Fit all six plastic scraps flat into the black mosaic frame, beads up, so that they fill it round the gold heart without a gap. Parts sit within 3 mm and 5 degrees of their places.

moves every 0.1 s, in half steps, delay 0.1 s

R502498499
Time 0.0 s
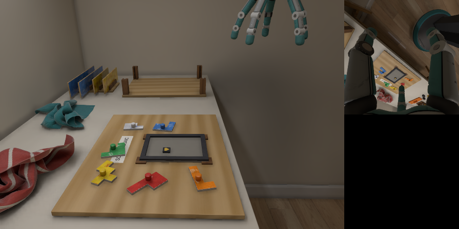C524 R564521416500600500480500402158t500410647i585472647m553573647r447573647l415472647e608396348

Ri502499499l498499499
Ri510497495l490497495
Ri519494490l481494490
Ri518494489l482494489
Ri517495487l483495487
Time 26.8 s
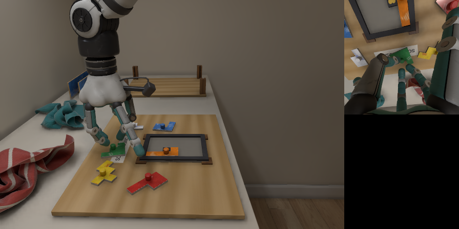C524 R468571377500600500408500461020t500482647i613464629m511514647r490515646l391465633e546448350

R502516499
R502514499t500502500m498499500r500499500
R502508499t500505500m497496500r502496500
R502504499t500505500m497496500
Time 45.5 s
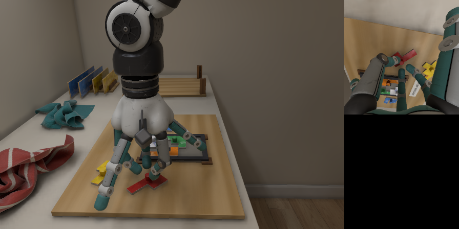C524 R491573349500600500431500573021t500482647i612463629m511515646r489515646l387463629e553430337

R502508501t500505500m497497500r503496500
R502504501
Rt500505500m498496500r503496500
Rt500505500m498496500r503496500
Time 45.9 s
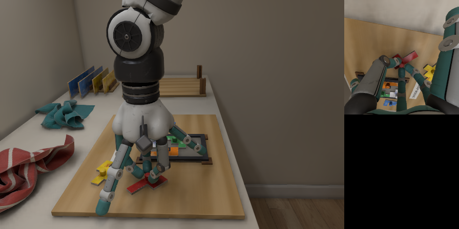C524 R491574349500600500431500573012t500487647i612463629m509512646r492512647l387463629e552431337

Rt500505500m498496500r503496500
Rt500501499m499500500r501498499
R502500501t500506496i499501502m497497497r503495496l501501501
Rt500510493i495502505m495493495r505492494l504502504
R502500499t500513492i494502505m494491494r507491493l507502506
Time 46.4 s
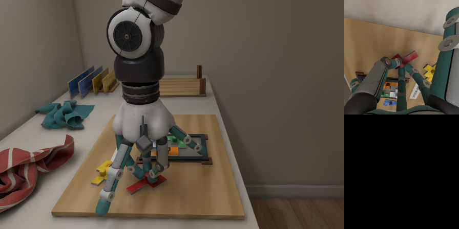C524 R491574349500600500431500573009t500488647i613463629m508511646r493510647l388464630e552431337

R502500499t500512493i492502507m494492494
Ri494502505l506502505
Ri496501503l506502505
Ri497501502l506502505
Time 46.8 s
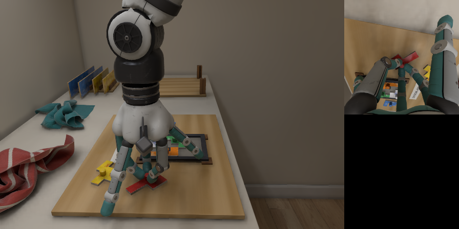C524 R491574349500600500431500573008t500489646i603466638m508510646r493510646l395466636e552431337

hold
Ri498501501
Ri497501502
R502498501i496502503
R502492501
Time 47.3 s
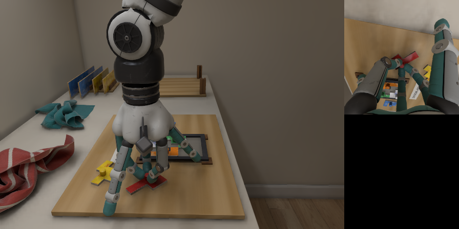C524 R491574349500600500431500573008t500489646i599468641m508510646r493510646l400467640e552431337

R503484503
R507470510500496500500i500499500
R514460521500488500500
R525466536500476500500i502499499
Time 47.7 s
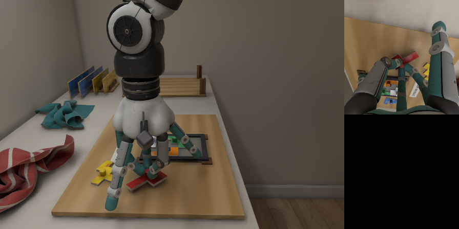C524 R492570350500600500430500571008t500489646i597468642m508510646r493510646l400467640e555427337

R536480554500466500500
R548492572500454500500
R555498582500446500500
R556498586500444500500
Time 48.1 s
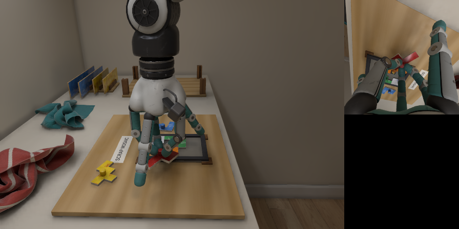C524 R500567362500600500412500548008t500489646i597468642m508510646r493510646l400467640e560423345

R555498584500446500500
R548500572500454500500
R537504556500462500500
R525510535502474499500
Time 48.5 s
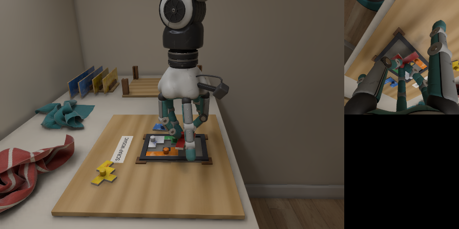C524 R510567379500600500401500513008t500489646i597468642m508510646r493510646l400467640e564422353

R516514518502486499500
R509514508
R503514503
R500508500500500500500
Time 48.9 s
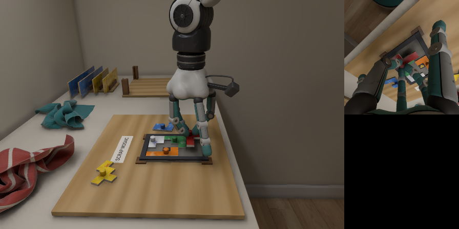C524 R513570383500600500400500504008t500489646i597468642m508510646r493510646l400467640e564424355

R500504500
R502500499
hold
hold
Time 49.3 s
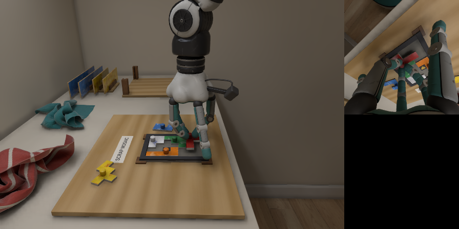C524 R513571383500600500400500504008t500489646i597468642m508510646r493510646l400467640e563424356

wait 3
R502500499
R502502499
R502504499
R502506499
R502506499
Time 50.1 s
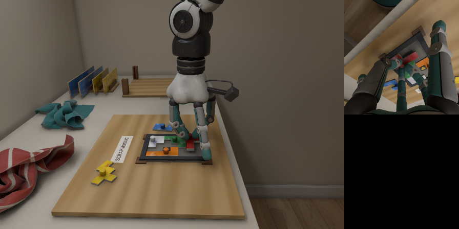C524 R513572383500600500400500504008t500489646i597468642m508510646r493510646l400467640e563425356

R502506499
R500504500
hold
hold
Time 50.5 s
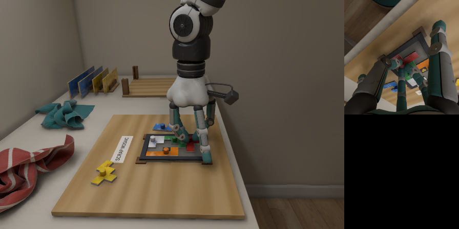C524 R513573383500600500400500504008t500489646i597468642m508510646r493510646l400467640e562426356

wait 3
R502498501t500506497m497496497r503496497
Rt500501500i501500500m500499500r500499500
R502496499t500499500m500501500r500501500
Rm500501500
Rt500499499m500501499r500501499
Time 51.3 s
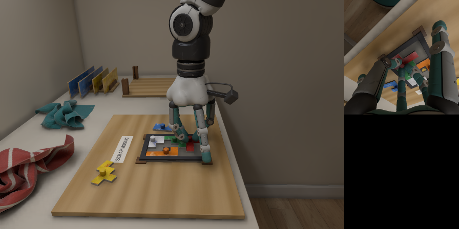C524 R513573383500600500400500504011t500487647i597468642m509512646r492511647l400467640e563425356

Rt500499499m501501499r499501499l499500499
Rt500496500m503503500r497503500
Rm502503500
Rt500497500i506498496l495498496
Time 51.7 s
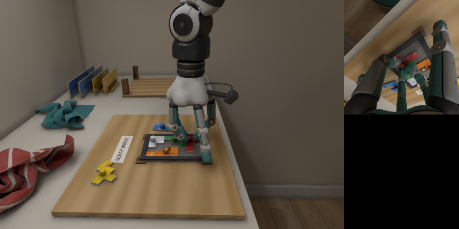C524 R513573383500600500400500504017t500484646i598468641m510514646r490514646l400467639e563425356

Rt500498500i510497492m500500501l492497494
Rm500500501l491497493
Rl493498494
Ri505498496l495499496
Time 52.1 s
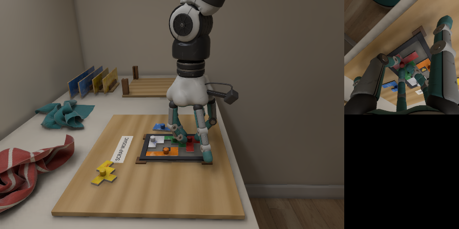C524 R513573383500600500400500504020t500482646i604467637m511515647r490515647l390464632e563425356

Rl497499497
Ri509497492
R502492501i506498494
R502484499
